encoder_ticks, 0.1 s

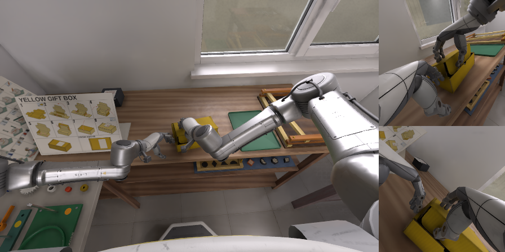R joints 71 40 -113 117 -5 -65 115, 563 -19 101, 25 9 -96, 90 35 27, 61, tips 13 17 134, 24 95 135, 6 94 135, -12 89 131. L joints 40 55 -87 115 -12 -30 102, 507 69 64, 2 -42 -91, -89 40 -20, 64, tips 12 -12 134, 26 -94 136, 6 -90 135, -11 -90 131. Torso joints 809. Base. Camera 131 -5 701, 62 -5 -78, -8 -100 0
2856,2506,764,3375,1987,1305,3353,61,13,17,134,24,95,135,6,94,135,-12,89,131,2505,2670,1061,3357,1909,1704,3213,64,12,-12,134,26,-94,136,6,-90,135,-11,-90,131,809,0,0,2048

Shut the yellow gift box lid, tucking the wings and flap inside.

2840,2503,756,3364,1944,1304,3370,45,14,26,133,24,91,135,6,91,135,-12,88,131,2505,2670,1062,3356,1909,1705,3213,64,12,-12,134,26,-94,135,6,-90,135,-11,-90,132,808,0,0,2048
